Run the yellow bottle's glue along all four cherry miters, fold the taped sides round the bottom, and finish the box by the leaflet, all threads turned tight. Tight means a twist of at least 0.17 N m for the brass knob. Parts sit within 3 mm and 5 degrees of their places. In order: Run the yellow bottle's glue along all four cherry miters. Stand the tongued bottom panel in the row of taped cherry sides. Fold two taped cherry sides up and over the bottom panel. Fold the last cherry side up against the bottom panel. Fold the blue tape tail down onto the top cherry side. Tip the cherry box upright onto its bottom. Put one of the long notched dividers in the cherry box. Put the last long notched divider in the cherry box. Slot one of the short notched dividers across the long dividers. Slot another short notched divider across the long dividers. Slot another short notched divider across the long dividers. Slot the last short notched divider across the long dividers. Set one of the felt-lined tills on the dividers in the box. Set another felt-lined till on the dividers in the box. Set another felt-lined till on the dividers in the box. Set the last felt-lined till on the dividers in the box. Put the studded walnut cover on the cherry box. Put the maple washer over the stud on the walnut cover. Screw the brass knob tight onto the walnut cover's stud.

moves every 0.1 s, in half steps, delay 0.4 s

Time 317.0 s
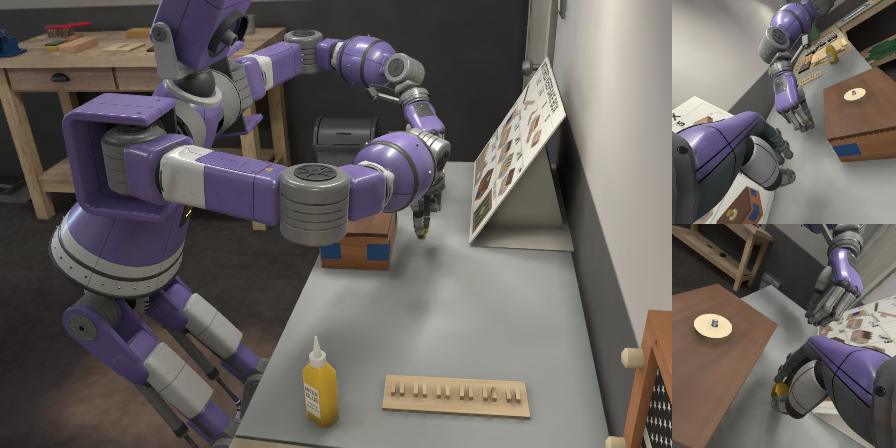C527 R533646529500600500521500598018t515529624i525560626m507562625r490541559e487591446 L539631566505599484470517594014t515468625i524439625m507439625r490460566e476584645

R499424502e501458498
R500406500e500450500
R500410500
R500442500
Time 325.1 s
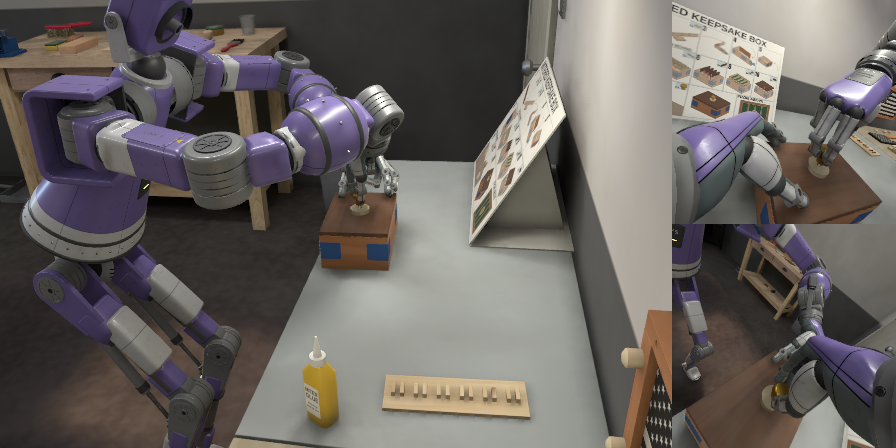C527 R503629535499600502482498598018t515528624i525560626m506562626r490543556e451588472 L507636552490561421402507517081t520499626i523403626m509403625r490459560e464601665

Lt496499499i500501500m498501500
R503502499 Lt496498500i500502500m498502500r500500498
R503502499496500498500 Lt496499500i500501500m497501501
R503502499496526498500 Lt496500500
R503502499496570500500e461484453 Lt496501500i500499500
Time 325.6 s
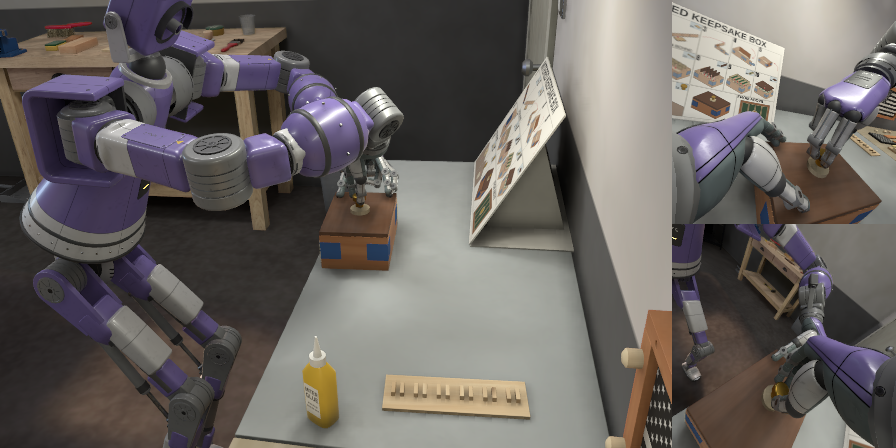C527 R503630535499600502482498598018t515529624i525560626m506562626r490543556e451589472 L507636552491561421402507517085t519502626i523402626m509402625r490459562e464601665

R504502497498598499500 Lt496502500i500498500m497500501r500500501
R504502497500598500500e453468451 Lr500500502
R502502496502594501500 Lt496503499m498500500
R501502498500592500500 Lt496498500i500502500m498502500
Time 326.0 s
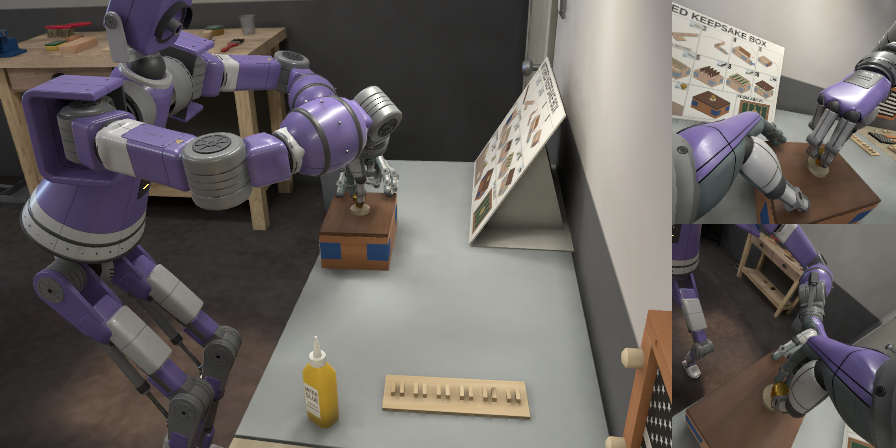C527 R503630535500600500488500599018t515529624i525560626m506562626r490543556e450588471 L506636552490561421402507517084t519502625i523404626m509402625r490459561e464601665

R501502498501588498500 Lt496493500i500505500m498505500r500500499
R501502498500590500500 Lt496490501i500506501m497506501r500500497
R501502498500598500500 Lt496493501i500502501m497504501
R501502498500604500500t503517495 Lt496500500i500498500m497503501r500500497
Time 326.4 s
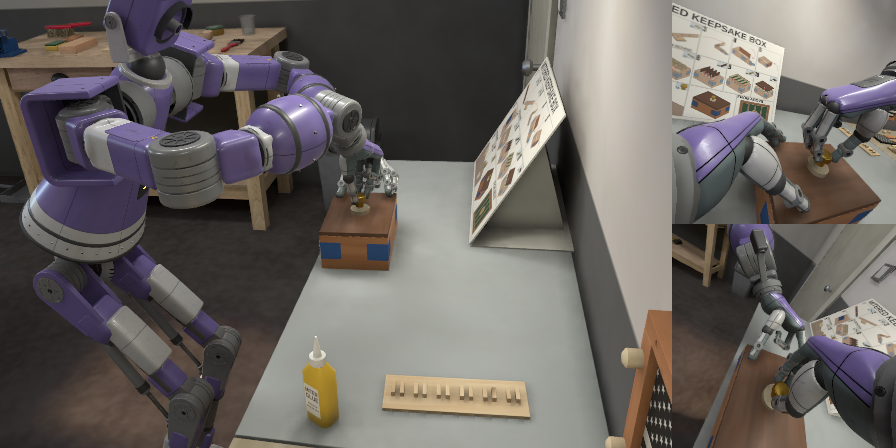C527 R503630535499600499555501584018t515529624i525560626m506562626r490543556e441582461 L506636552491561421402507517086t519502626i523402626m509401625r490459562e464601665

R500502500500612500500 Lt496503499i500497499m497501500r500499498
R502502501499614502500 Lt496505499i500497499r500499500
R502502501499616502500e564494589 Lr500500501
R500504500499616502500e557484595 Lt496505499i500498500m498500501r500501503
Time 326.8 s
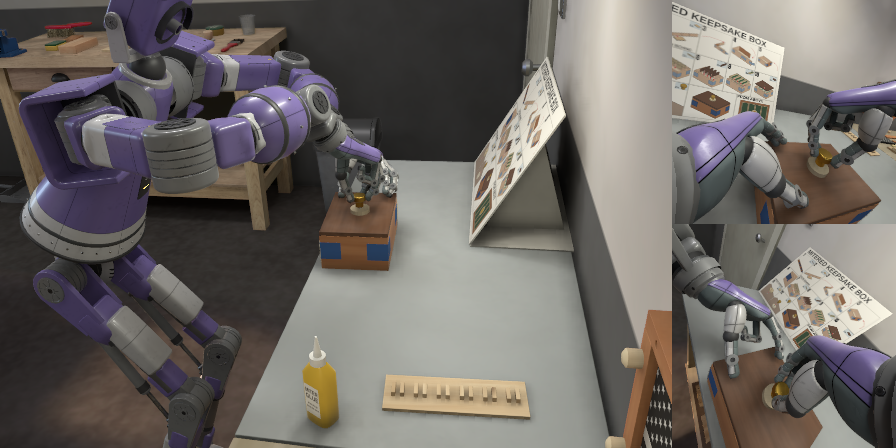C527 R503630535499600500597501523018t515529624i525561626m506562626r490543556e444577465 L507636552490561421402507517078t519497626i523406627m509402625r490459560e464601665

R499504502499616502500e547458601 Lt496505499r500501503
R499504502497614501500e534440605 Lm498500501e501496498
R499504502497616501500e527444609 Lr500500502
R499502502499618502500e519460600 Lr500500502
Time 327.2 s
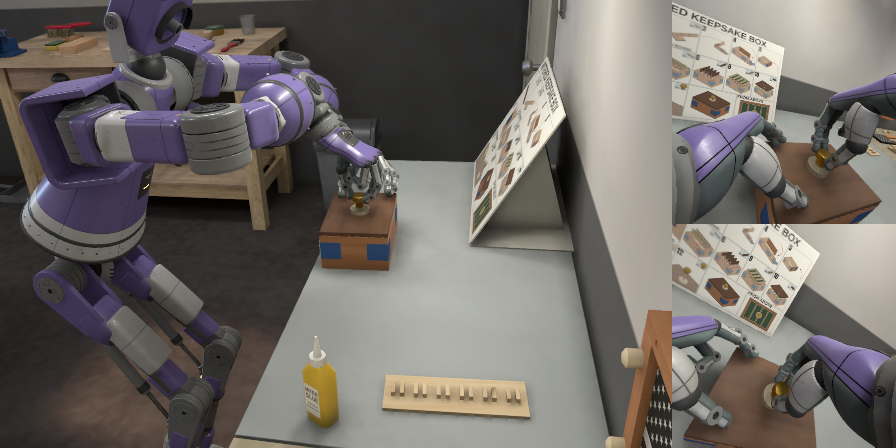C527 R504630535499600500589501454018t515529625i525560626m506562626r490543556e453576476 L507636552490561421402507517082t519499626i523403626m509402625r490458559e464601665

R499502502501614503500e512478582 Lm497499500
R501502503502602501500e512494569
R501502503500558500500 Lr500500501
hold
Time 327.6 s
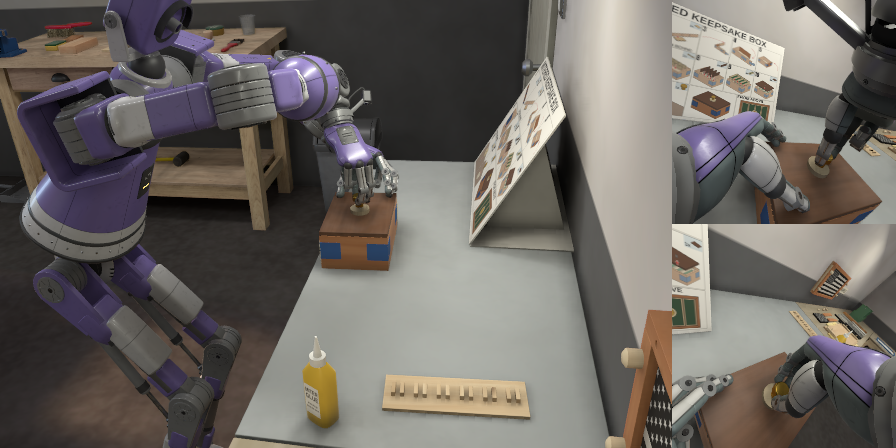C527 R504630535500600499525499403018t515529624i525560626m506562626r490543556e460566497 L507636552491561421402507517085t519502626i523402626m509402625r490459562e464600665

R501502503502502501500
Lt496503499
Rt501512497i498494498m500494497
R502502501500494500500t500503499i500499499m500498499
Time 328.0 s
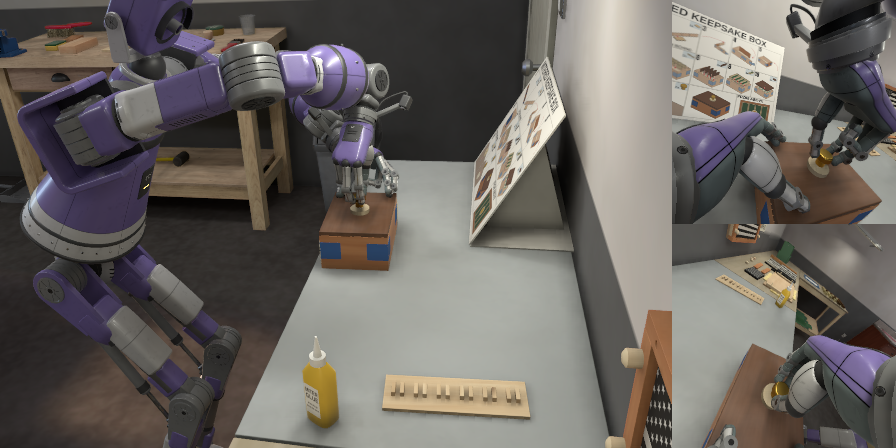C527 R503630535500600499460499409018t516529624i525561626m506562626r490543556e462564511 L507636552490561421402507517085t519502626i523402626m509402625r490459564e464600665

R500502500502488501500t500499500i500501500m500501500 Li500499500
R500502500502486501500t500498500i500501500m500501500
R502502501501476498500t500498500i500501500m500502500
R502502501501440498500t499498500i500502500m500503500
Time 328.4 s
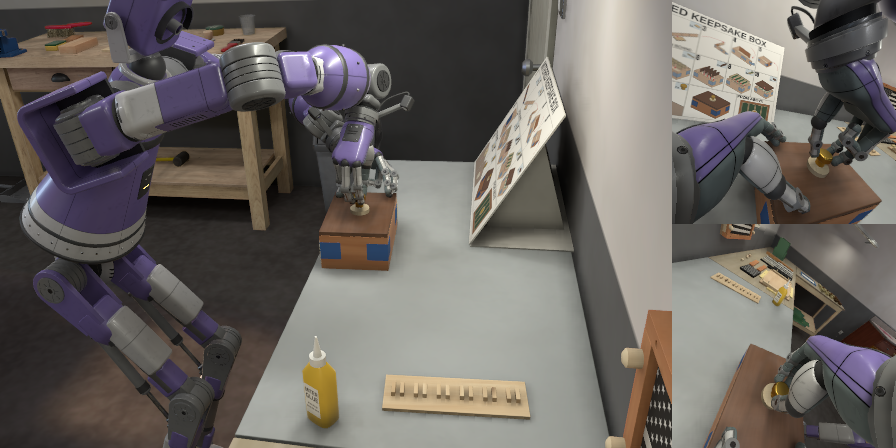C527 R503630535500600499459499409018t516529625i525561626m507563626r490543556e462564511 L507636552490561421402507517086t519503625i523402626m509402625r490459564e464600665

R501500498500406500500t499494500i500509500m500508500r500499502e481464459
R501500498500390500500t499496500i499510499m500508499r500498506 Lr500500501
R501500498500390500500i499507500m500505500r500497507e469464437
R502500501502390501500i499501500m500501500r500498507
